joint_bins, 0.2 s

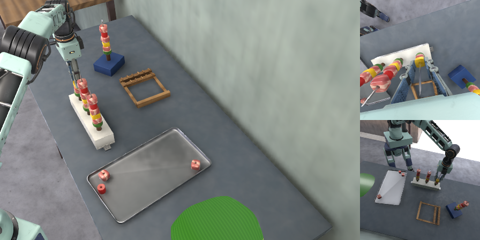R joints 0 59 27 57 -25 69 65, 667 143 150, 0 -1 -100, 64 76 -1, 29. Torso joints 376. Base. Camera -187 -550 1042, 65 22 -73, 33 -95 1

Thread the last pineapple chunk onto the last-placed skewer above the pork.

128 128 128 128 128 128 128 80 128 128 128 128
